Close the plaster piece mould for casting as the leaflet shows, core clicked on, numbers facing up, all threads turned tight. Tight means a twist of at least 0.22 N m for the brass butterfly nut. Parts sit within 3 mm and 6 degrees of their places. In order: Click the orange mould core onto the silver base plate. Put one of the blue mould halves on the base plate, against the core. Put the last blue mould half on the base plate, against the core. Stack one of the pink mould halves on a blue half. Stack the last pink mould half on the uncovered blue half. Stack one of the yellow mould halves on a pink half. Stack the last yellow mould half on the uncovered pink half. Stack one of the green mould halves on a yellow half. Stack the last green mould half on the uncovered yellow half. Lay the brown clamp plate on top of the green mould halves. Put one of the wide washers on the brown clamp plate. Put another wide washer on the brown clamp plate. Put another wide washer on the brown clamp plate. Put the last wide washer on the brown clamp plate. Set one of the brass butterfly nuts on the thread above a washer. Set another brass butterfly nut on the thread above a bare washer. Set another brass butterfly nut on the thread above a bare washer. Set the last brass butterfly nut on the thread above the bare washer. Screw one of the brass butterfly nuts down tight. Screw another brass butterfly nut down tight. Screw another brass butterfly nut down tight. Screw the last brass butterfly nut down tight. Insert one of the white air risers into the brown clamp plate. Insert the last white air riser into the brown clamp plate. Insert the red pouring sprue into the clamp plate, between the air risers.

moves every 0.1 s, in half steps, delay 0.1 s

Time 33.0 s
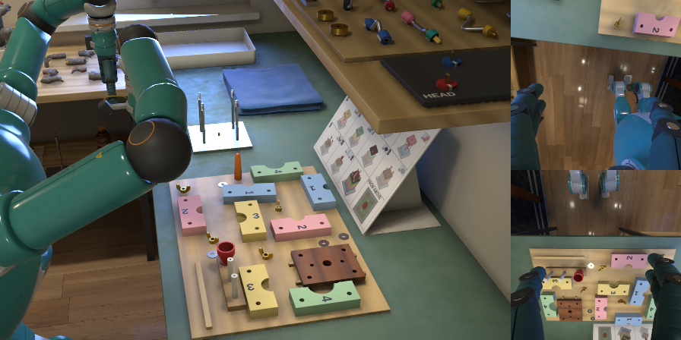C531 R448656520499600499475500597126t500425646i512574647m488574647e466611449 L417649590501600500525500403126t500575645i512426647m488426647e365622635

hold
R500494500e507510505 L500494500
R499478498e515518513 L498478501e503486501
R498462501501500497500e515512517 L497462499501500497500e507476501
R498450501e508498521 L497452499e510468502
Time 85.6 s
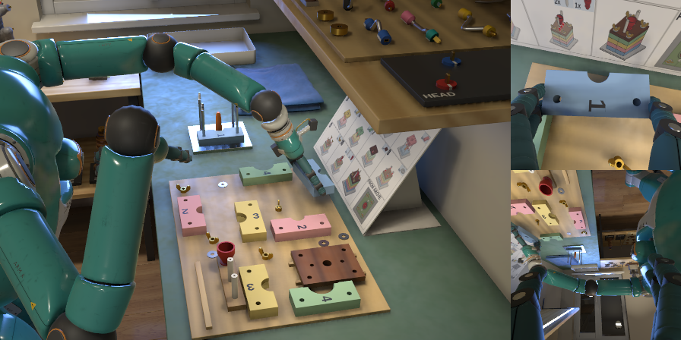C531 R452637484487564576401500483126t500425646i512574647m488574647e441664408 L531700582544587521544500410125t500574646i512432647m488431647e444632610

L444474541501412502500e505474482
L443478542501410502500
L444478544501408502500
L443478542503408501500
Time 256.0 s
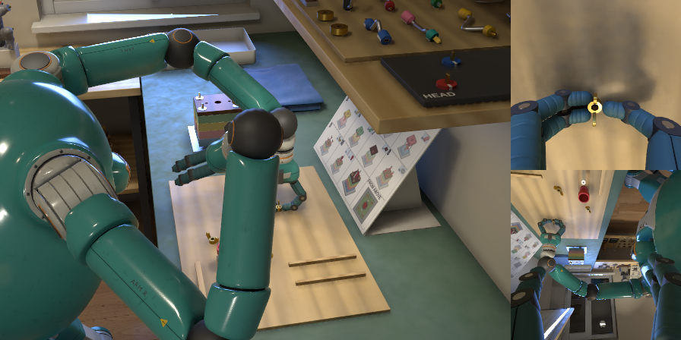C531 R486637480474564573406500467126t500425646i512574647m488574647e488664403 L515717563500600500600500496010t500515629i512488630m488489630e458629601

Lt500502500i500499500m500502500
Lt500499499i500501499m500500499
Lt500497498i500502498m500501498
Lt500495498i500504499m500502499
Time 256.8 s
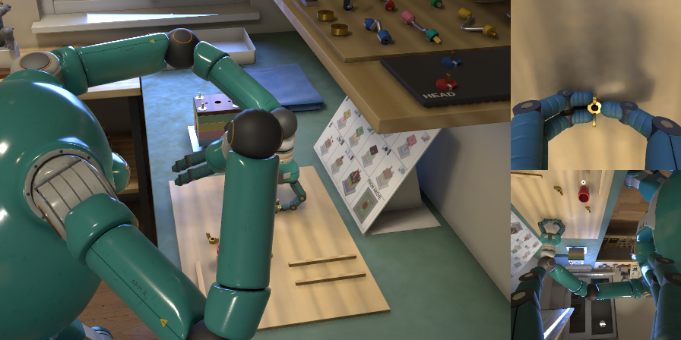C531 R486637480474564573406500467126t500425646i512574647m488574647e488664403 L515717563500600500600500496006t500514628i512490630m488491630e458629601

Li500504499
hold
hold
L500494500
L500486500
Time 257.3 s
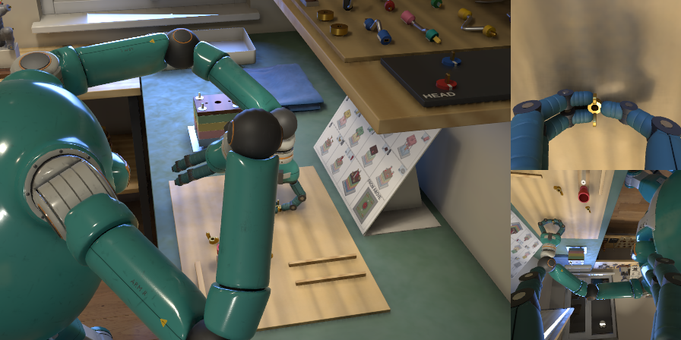C531 R486637480474564572406500467126t500425646i512574647m488574647e488664403 L515717563500600500600500496006t500514629i512490630m488491630e458629601

L500478500
L501472502
L500456509500498500500
L495444518500496500500
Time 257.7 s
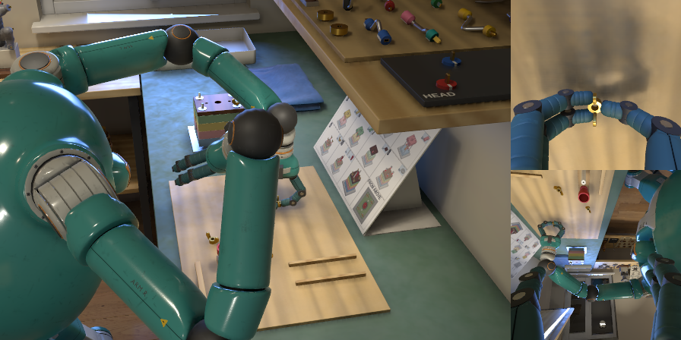C531 R486637480474564573406500467126t500425646i512574647m488574647e488664403 L515712563500600500600500496006t500514629i512490631m488491630e457625602

L488440539500490500500
L483444560500482500500
L478456582500476500500
L476468595500474500500
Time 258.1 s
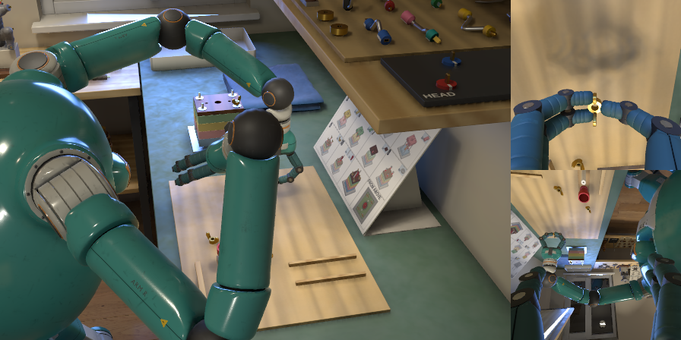C531 R486637480474564573406500467126t500425646i512574647m488574647e488664403 L512699573500600500600500507006t500514629i512490631m488491630e449617612

L472474601501472502500
L472474601501472502500
L472474601500472500500e446478545
L472474601500472500500
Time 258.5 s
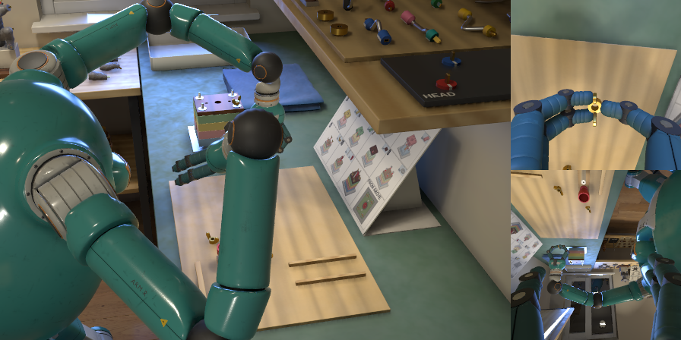C531 R486637480474564573406500467126t500425646i512574647m488574647e488664403 L506693596500600500596500528006t500514629i512490631m488491630e437613623

L472472601500472500500
L473474603501472502500
L475474602501472502500
L474474600500472500500
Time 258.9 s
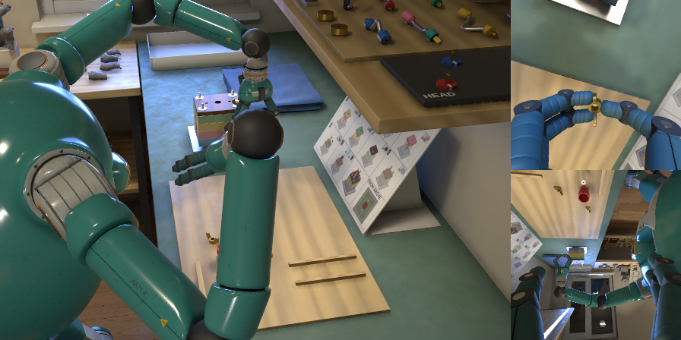C531 R486637480474564573406500467126t500425646i512574647m488574647e488664403 L500687618500600500588500548006t500514629i512490631m488491630e427611630

L472474601500472500500
L470474602501472502500
L473472603501470502500
L474474600502472499500e482496509
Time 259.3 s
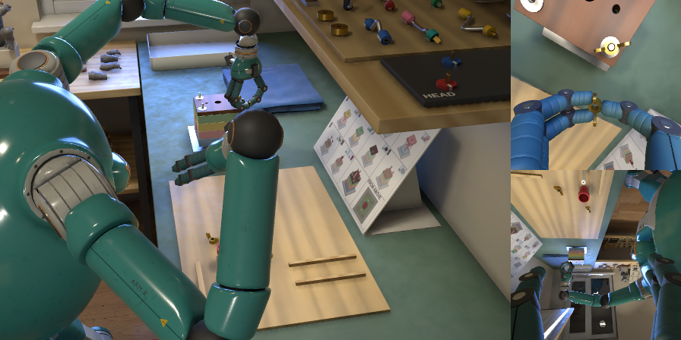C531 R486637480474564573406500467126t500425646i512574647m488574647e488664403 L494681641500600500575500566006t500514629i512490631m488491630e420611634

L474480596502474499500e489500505
L477486589502474499500e499504503
L480502572501480502500i500505497e504514500
L486508549501486502500
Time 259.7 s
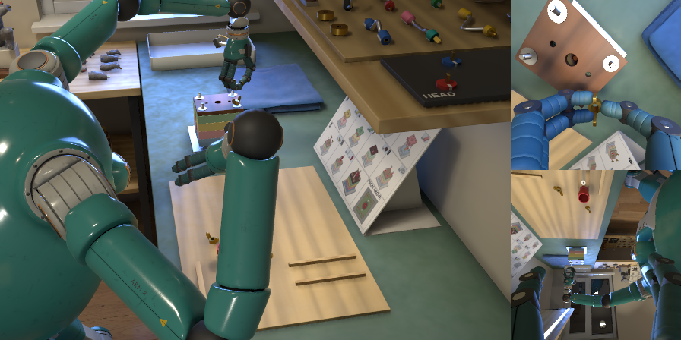C531 R486637480474564572406500467126t500425646i512574647m488574647e488664403 L489677662500600500561500580006t500514629i512490631m488491630e419612635

L494516528
L498516510502498499500
L501510502
hold
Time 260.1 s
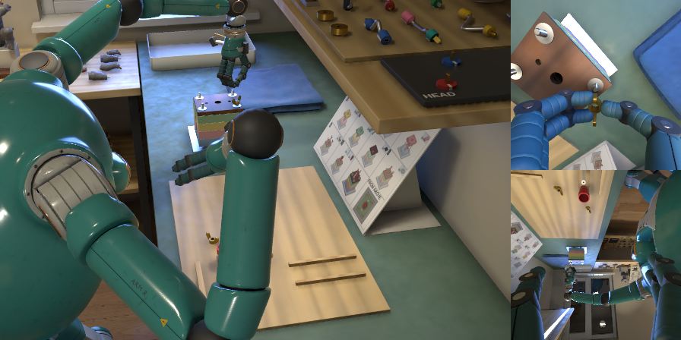C531 R486637480474564573406500467126t500425646i512574647m488574647e488664403 L487680667500600500557500582006t500514629i512490630m488491630e419614636

hold
L496506502
L491512504
L489514505
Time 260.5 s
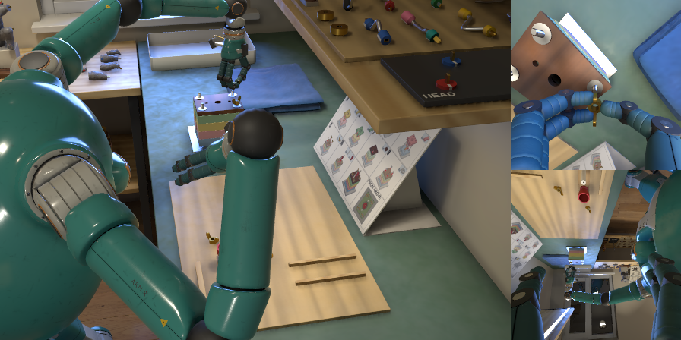C531 R486637480474564573406500467126t500425646i512574647m488574647e488664403 L486682667500600500557500582006t500514629i512490630m488491630e419615636

L491516504
L496516502
L500516500
L500514500
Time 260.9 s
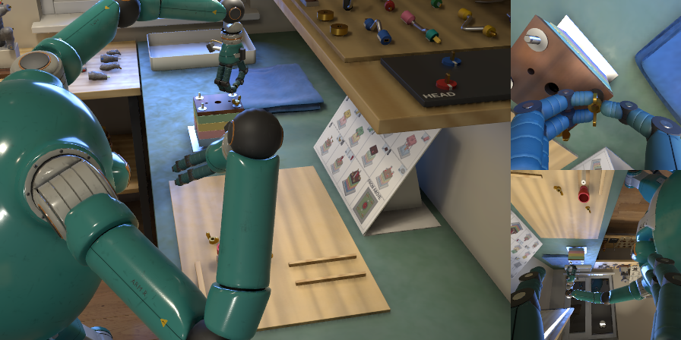C531 R486637480474564573406500467126t500425646i512574647m488574647e488664403 L485685668500600500557500582006t500514629i512490630m488491630e418616637

L500514500
hold
hold
hold
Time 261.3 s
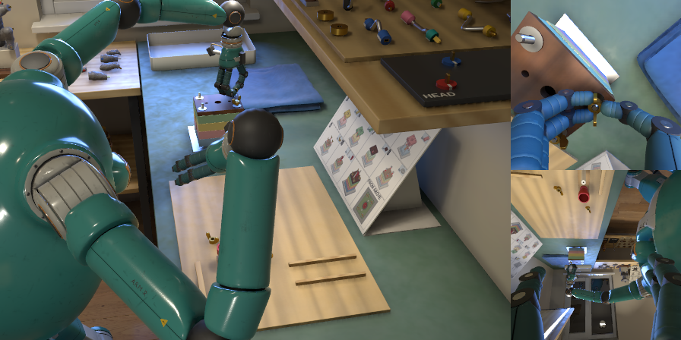C531 R486637480474564573406500467126t500425646i512574647m488574647e488664403 L485687668500600500557500582008t500515629i512489631m488490631e418617637

hold
Li500503498m500502499
Lt500499499i500501499m500501499
Lt500501500i500499500m500499500
Lt500502500i500498500m500498500
Lt500504500i500497500m500497500
Lt500505500i500496500m500496500
Lt500503500i500494500m500494500
Lt500501500i500496500
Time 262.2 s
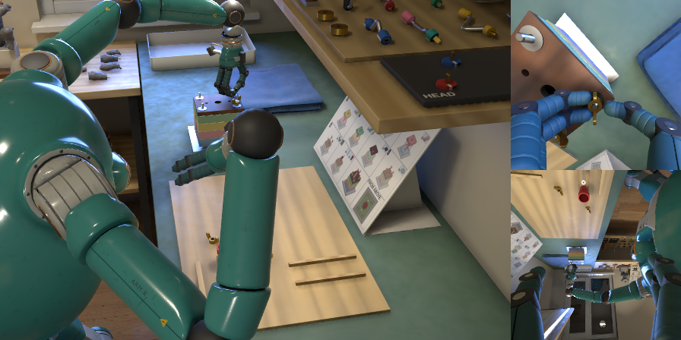C531 R486637480474564573406500467126t500425646i512574647m488574647e488664403 L485687668500600500557500582016t500519629i512485631m488486631e418617637

Lt500499500
hold
hold
L499490498
L499474498
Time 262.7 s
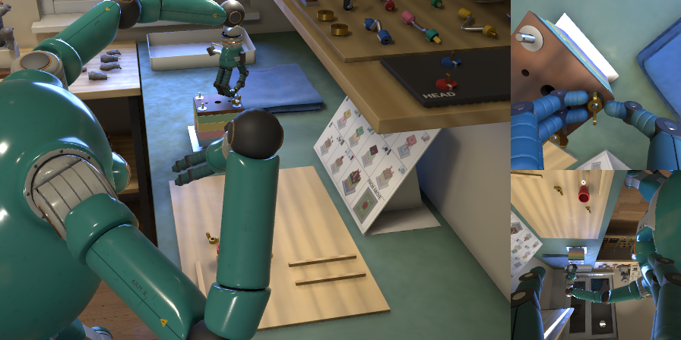C531 R486637480474564572406500467126t500425646i512574647m488574647e488664403 L485687668500600500557500582018t500518629i512483631m488483631e418616637

L501454497500502500500
L500442491500506500500t500504500i500496500m500496500
L498446474500518500500t500505500i500495500m500495500
L497460453500532500500
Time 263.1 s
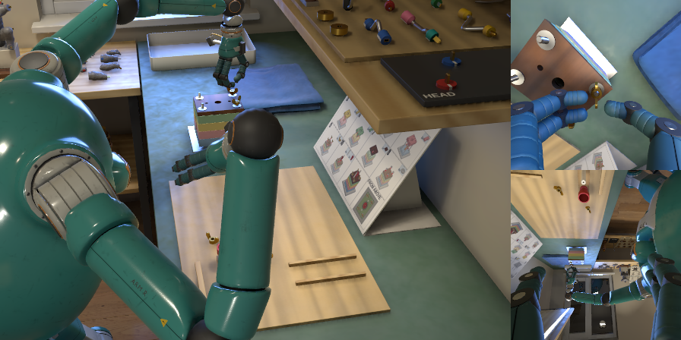C531 R486637480474564573406500467126t500425646i512574647m488574647e488664403 L485676666500600500560499580021t500520629i512481631m488481631e416612636

L495484431498548501500
L495508413498560501500
L494520402500566500500e479488504
L494524398500570500500
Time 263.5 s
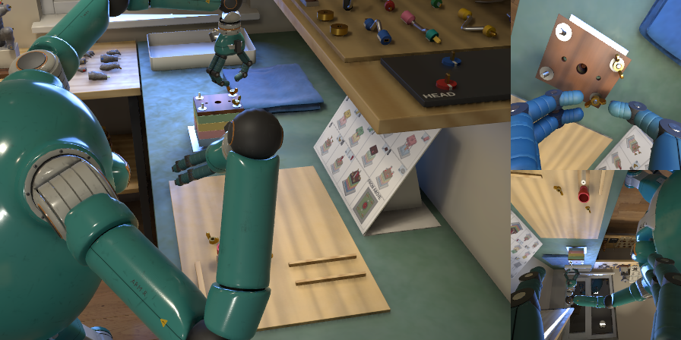C531 R486637480474564572406500467126t500425646i512574647m488574647e488664403 L484674650500600501586500551028t500523629i512478631m488478631e410608637

L493526396498572501500
L493526396498572501500
L493528396498572501500
L494528398497570499500
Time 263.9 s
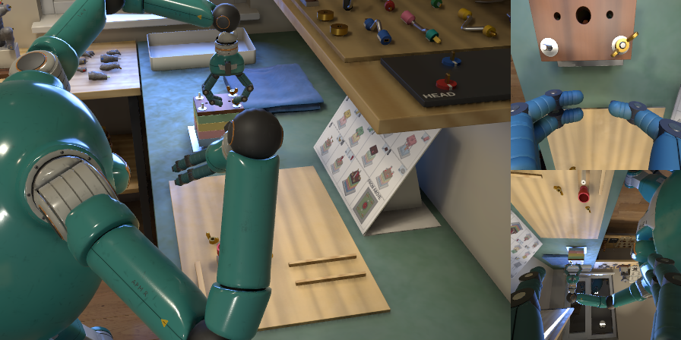C531 R486637480474564573406500467126t500425646i512574647m488574647e488664403 L483680627500600501600500498028t500523629i512478631m488478631e410608637

L494528398497570499500e529502490
L494526398498570501500e535496485
L493526396498572501500
L493528396498572501500
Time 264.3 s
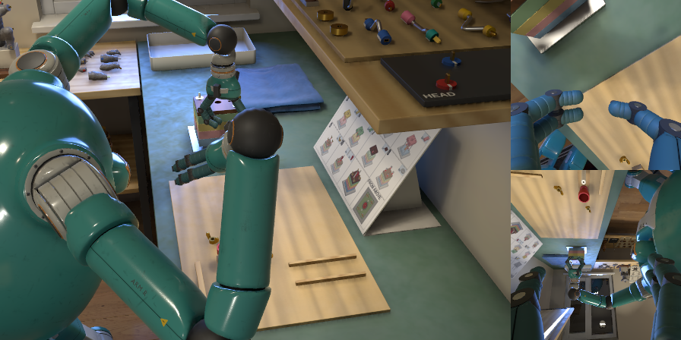C531 R486637480474564572406500467126t500425646i512574647m488574647e488664403 L481687604500600500584500446028t500523629i512478631m488478631e417609635

L494526398499570498500
L494528398500570500500
L494528398498570501500
L493526396498572501500e563512460
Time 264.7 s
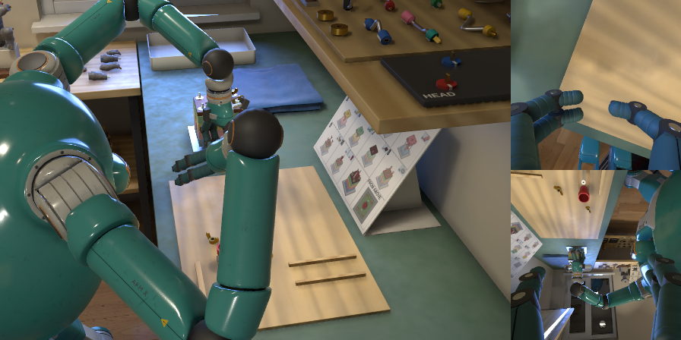C531 R486637480474564572406500467126t500425646i512574647m488574647e488664403 L480693581500600501544501410028t500523629i512478631m488478631e430611629

L493526396497572499500e564510453
L496526397497570499500e565510446
L494528398500570500500e566520440
L494526398500570500500e564522435
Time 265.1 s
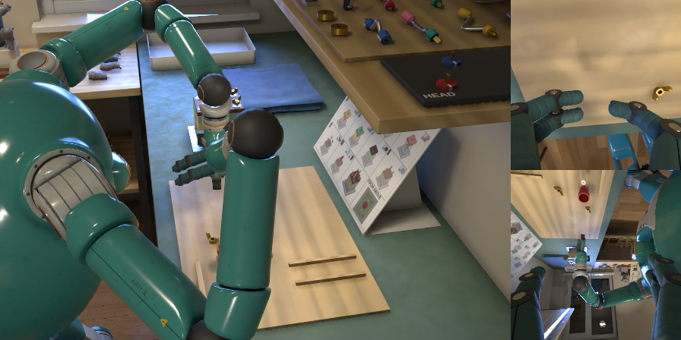C531 R486637480474564572406500467126t500425646i512574647m488574647e488664403 L479699558500600500490500400028t500523629i512478631m488478631e444614617

L494530402498568501500e558526433
L496530411497562499500e548524436
L496530428499550498500
L497526448499536498500
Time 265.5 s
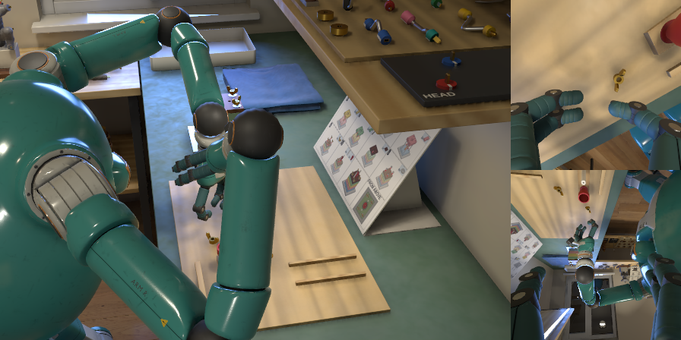C531 R486636480474564573406500467126t500425646i512574647m488574647e488664403 L477705537500600500444500417028t500523629i512478631m488478631e456619602

L497522470498520501500
L499514489500508500500
hold
L500502500
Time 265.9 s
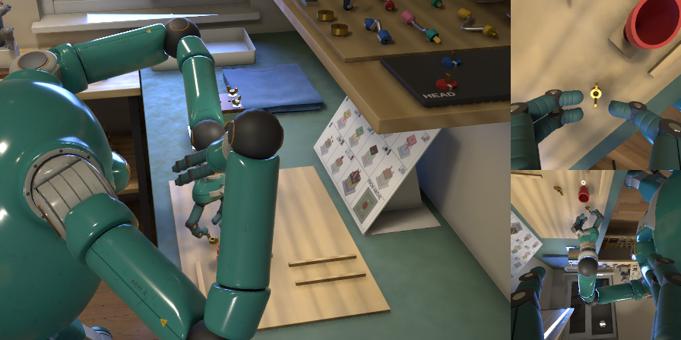C531 R486637480474564572406500467126t500425646i512574647m488574647e488664403 L477709532500600501433500426028t500523629i512478631m488478631e458622598

hold
hold
L501514497497500499500
L501526497
L500530500
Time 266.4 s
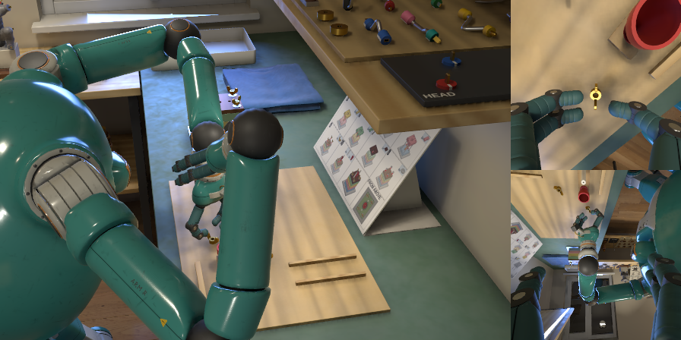C531 R486637480474564573406500467126t500425646i512574647m488574647e488664403 L477711531500600499433500426028t500523629i512478631m488478631e458624598

L500526500
L500522500
L500516500
hold
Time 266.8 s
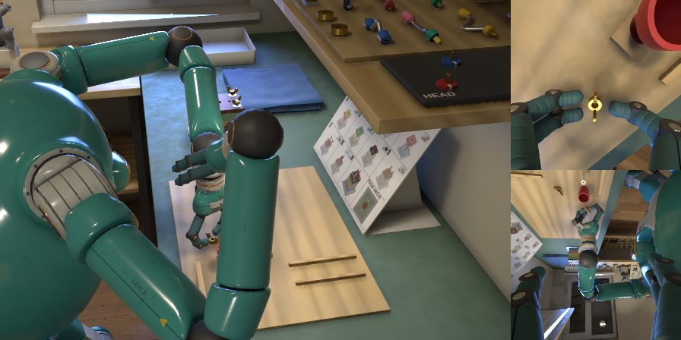C531 R486637480474564573406500467126t500425646i512574647m488574647e488664403 L477717531500600499433500426028t500523629i512478631m488478631e459628598

L500502500
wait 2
Lt500494500i500505500m500505500
hold
Li500505500m500505500
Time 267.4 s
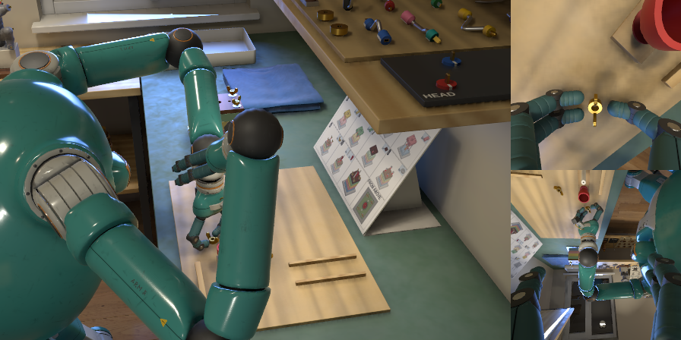C531 R486637480474564572406500467126t500425646i512574647m488574647e488664403 L477717531500600499433500426021t500519629i512481630m488481630e459628598

Lt500497500i500505500m500505500
Lt500498500i500505500m500505500
L500502500t500498500i500505500m500505500
Lt500497500i500505500m500505500
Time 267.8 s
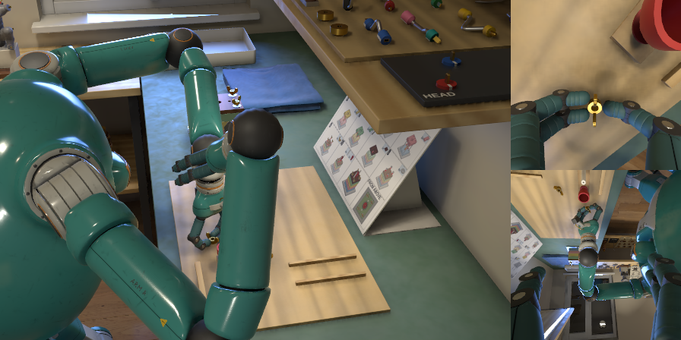C531 R486637480474564573406500467126t500425646i512574647m488574647e488664403 L477717531500600499433500426012t500516629i512487630m488487630e459628598

Lt500496500i500505500m500504500
Lt500496500i500505500m500504500
Lt500501500i500499500m500500501
Lt500499498i500501499m500501499
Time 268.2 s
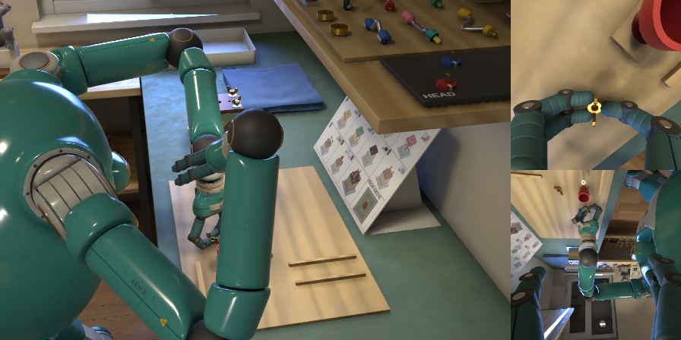C531 R486637480474564573406500467126t500425646i512574647m488574647e488664403 L477717531500600499433500426007t500514630i512490631m488489631e459628598

Lt500497497i500502498m500503498
Lt500495497i500503498
Lt500496498
L500502500t500496499i500504499m500504499
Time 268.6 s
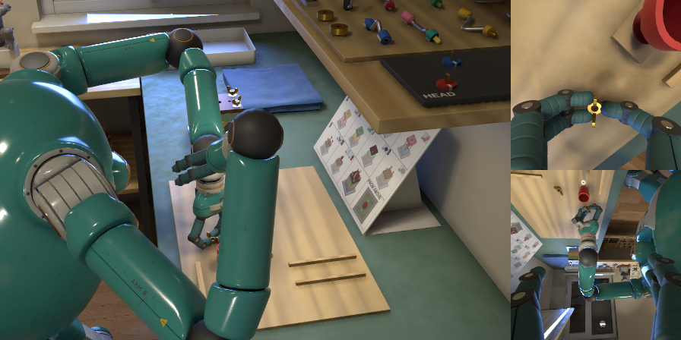C531 R486637480474564573406500467126t500425646i512574647m488574647e488664403 L477717531500600499433500426007t500514628i512490630m488490630e459628598

hold
hold
Lt500495498
hold
hold
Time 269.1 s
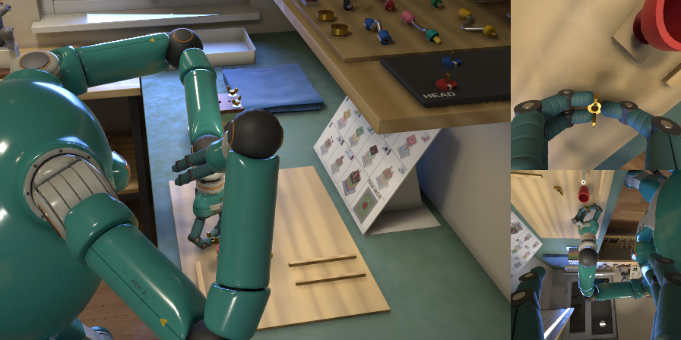C531 R486637480474564572406500467126t500425646i512574647m488574647e488664403 L477717531500600499433500426006t500514629i512491630m488490630e459628598

L500494500
L500486500
L501480502500498500500
L500478504
